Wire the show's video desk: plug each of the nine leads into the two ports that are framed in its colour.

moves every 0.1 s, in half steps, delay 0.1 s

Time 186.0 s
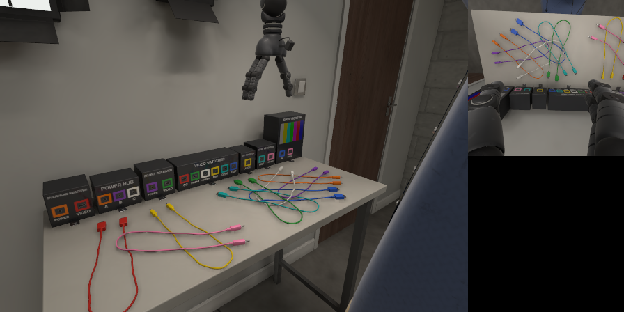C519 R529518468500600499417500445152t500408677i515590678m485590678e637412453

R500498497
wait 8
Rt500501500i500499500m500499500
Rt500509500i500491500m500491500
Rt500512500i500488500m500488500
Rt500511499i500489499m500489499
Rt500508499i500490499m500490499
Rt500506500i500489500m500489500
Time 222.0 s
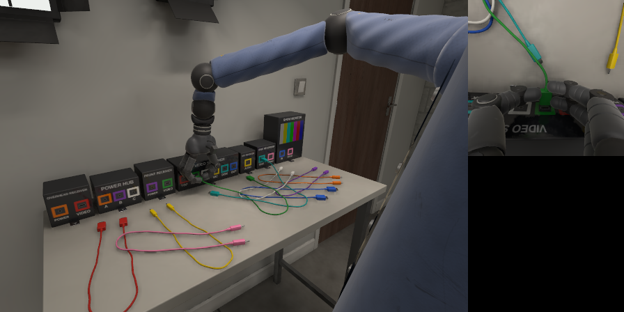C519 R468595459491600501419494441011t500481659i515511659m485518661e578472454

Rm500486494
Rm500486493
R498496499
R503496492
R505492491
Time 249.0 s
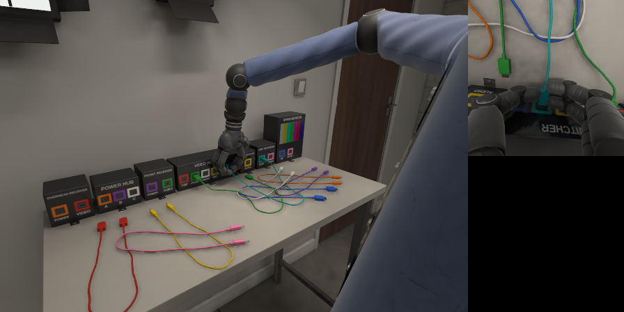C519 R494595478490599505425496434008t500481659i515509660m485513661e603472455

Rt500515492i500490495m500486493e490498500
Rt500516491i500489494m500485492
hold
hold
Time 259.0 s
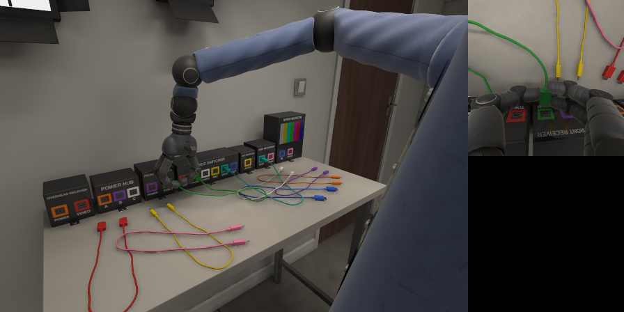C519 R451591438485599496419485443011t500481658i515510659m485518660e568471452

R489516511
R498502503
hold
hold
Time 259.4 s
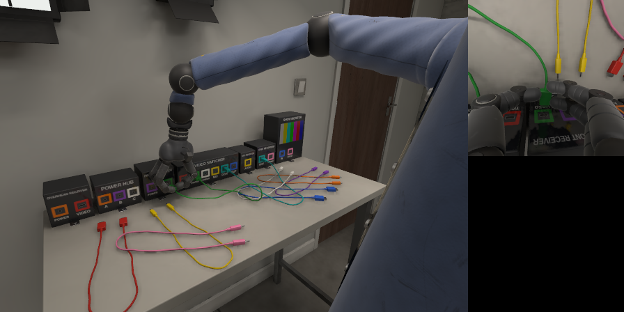C519 R448595440485599496419485443011t500481658i515510659m485518660e564474452

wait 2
R501498498
R501498498
R501498498
hold
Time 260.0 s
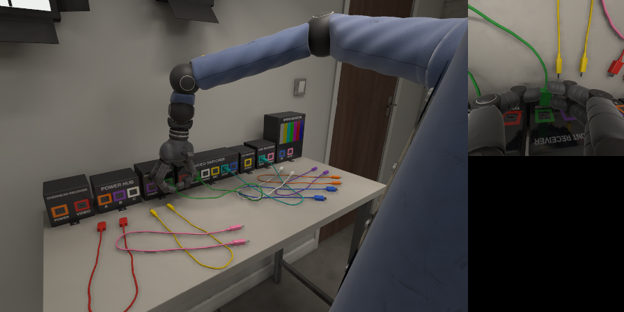C519 R449595440484599496419485443011t500481658i515510659m485518660e565474452

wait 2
R495498503499502502500
R490496510
R487496513
R487496510
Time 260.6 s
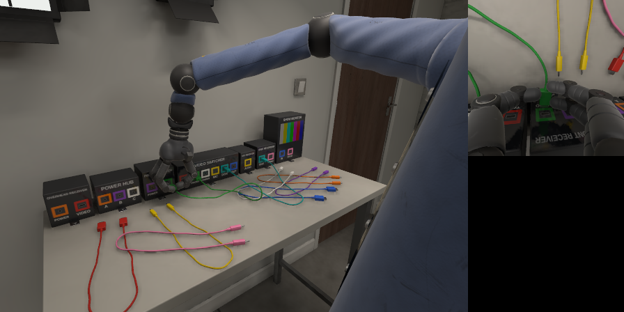C519 R448595442484599495419484444011t500481658i515510659m485518660e565475452

R488500509
R490500510
R494500508
R494496508
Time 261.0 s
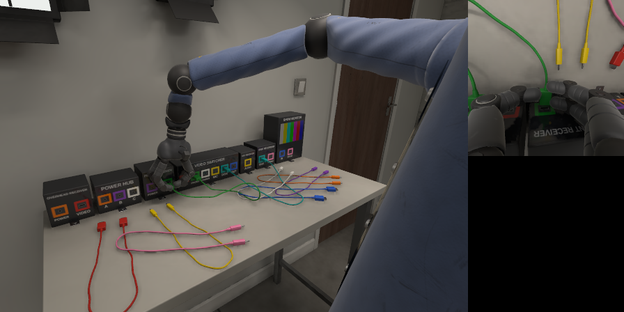C519 R446596444484599495419484444011t500481658i515510659m485518660e563476451

hold
R495498506500500500500
R495498506
hold
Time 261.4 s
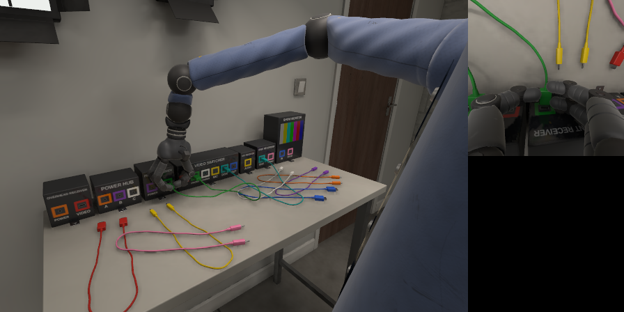C519 R446595444484599495419484443011t500481658i515510659m485518660e563476451

hold
R498496499
R503496492
R506492489
R506486492
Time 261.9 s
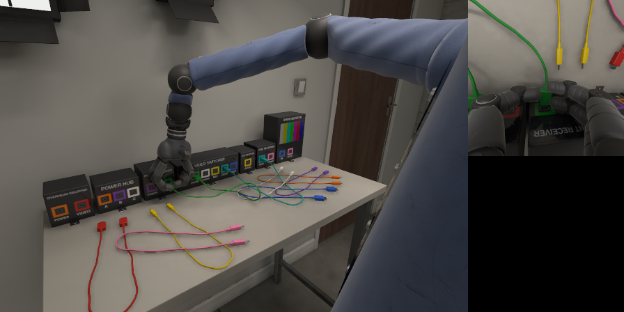C519 R446595444484599495419484443011t500481658i515510659m485518660e563476452

R501490498
R496500505
R493502505
R493498505
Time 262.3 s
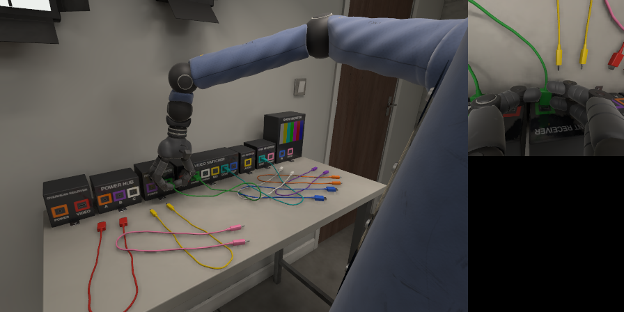C519 R446595444484599495419484443011t500481658i515510659m485518660e564475452

hold
hold
hold
R496496505t500521487i500484490m500481490
R494496508t500524485i500481489m500479489
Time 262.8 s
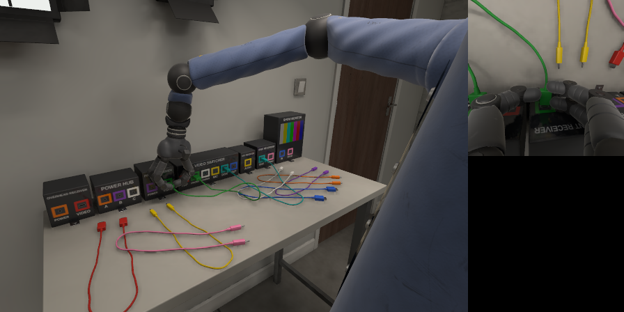C519 R446595444484599495419484443011t500481658i515510659m485518660e563476452

R490496513e490498497
R488494516m500478488
R486494517t500524484i500481488
R486496517
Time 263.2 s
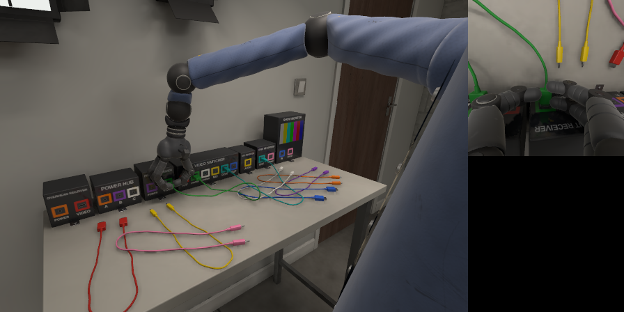C519 R445594445484599495419484443010t500481659i515509659m485517660e562475451

R486502517
R489508514
R495506506
R499502502
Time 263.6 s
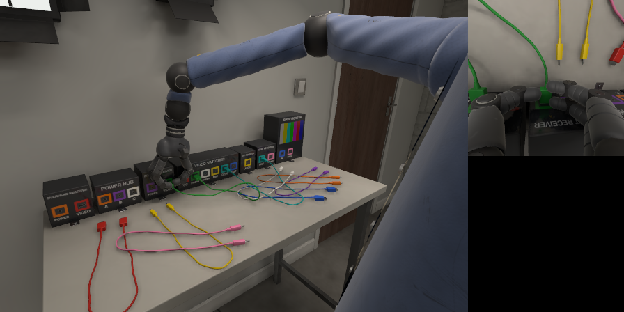C519 R445594446484599495420484443010t500481659i515510660m485517660e562475451

hold
hold
hold
hold
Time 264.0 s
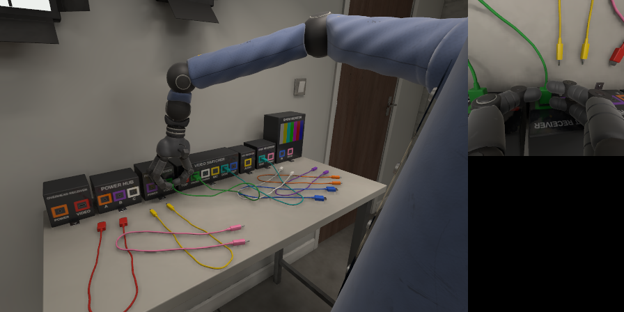C519 R445594446483599496420484443010t500481659i515510660m485517660e562475451

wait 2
R498500499
R500498497500502500500t500525484i500480488m500479489
Rt500518489i500488492m500485493
Rt500505495i500503497m500498497
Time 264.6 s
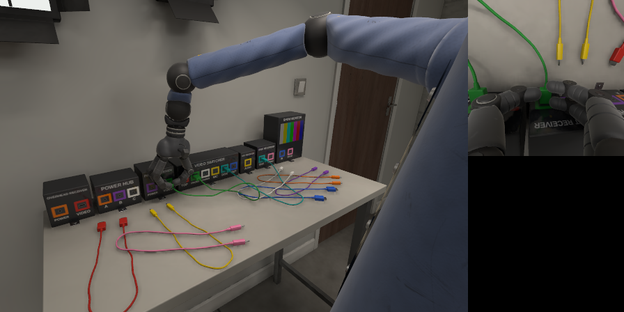C519 R445594446483599496420484443010t500481659i515510660m485517660e563475451

Rt500495499i500514500m500507500
Rt500493500i500515501m500508501
Rt500492501i500515502m500508502
Rt500496500i500506500m500507501
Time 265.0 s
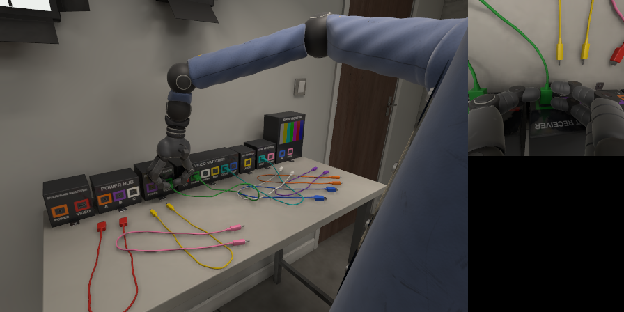C519 R445594446483599496419484443021t500477658i515520660m485521659e563475451

Rt500499500i500501500
Ri500498500m500504500
R501494496501500498500
R502492494502500494500
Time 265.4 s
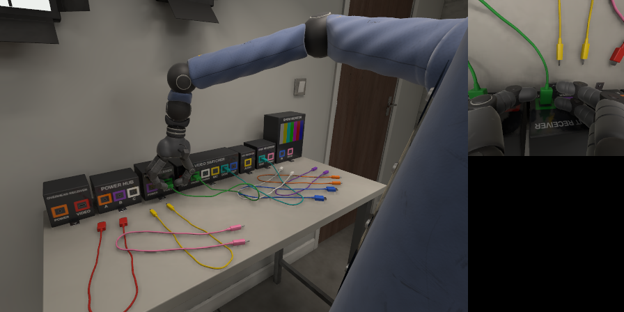C519 R445594446483599496419484443030t500473658i515525660m485526660e563475451

R502492491503500492500m500501501
R502492491505500491500m500498500
R503492492506502492500m500497500
R503492492505502494500
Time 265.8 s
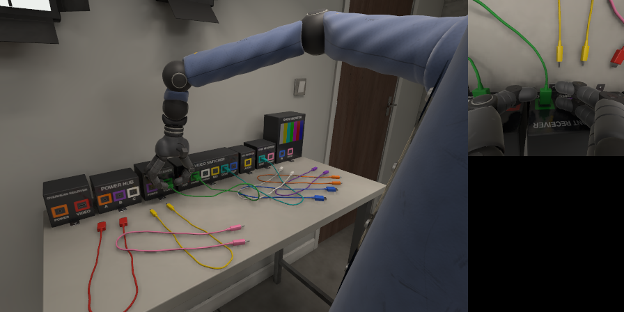C519 R445593445488599498419489443030t500474659i515524660m485528660e559473450

R503492492505500494500m500498500
R503492492503500492500
hold
hold
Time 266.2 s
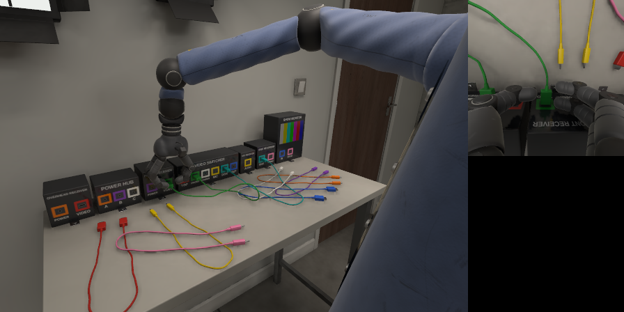C519 R446592444492600501418494443029t500473659i515524660m485525660e556470448

R500496497
hold
hold
hold
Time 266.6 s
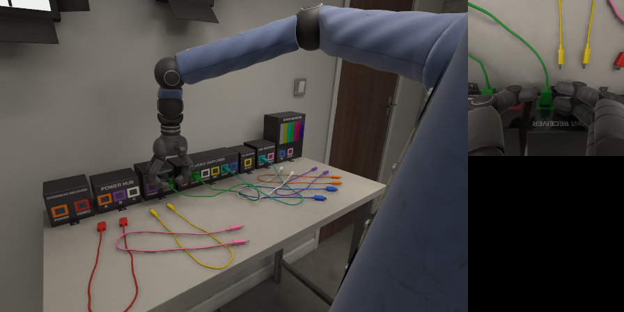C519 R446592444493600501418495443028t500473659i515524660m485525660e555470448

R498498496
R499498494
hold
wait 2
R496506502
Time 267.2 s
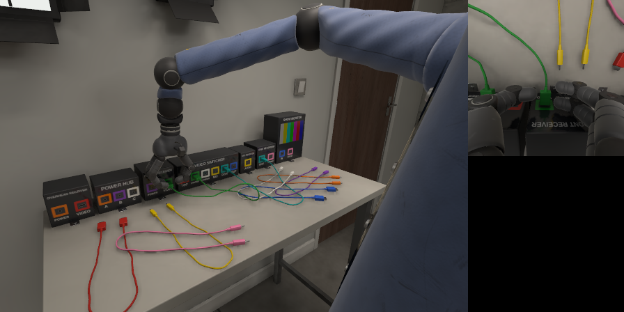C519 R446592443493600501418495443028t500473659i515524660m485525660e555470448

R493514505503500500500
R493518505
R493514502
R496506502
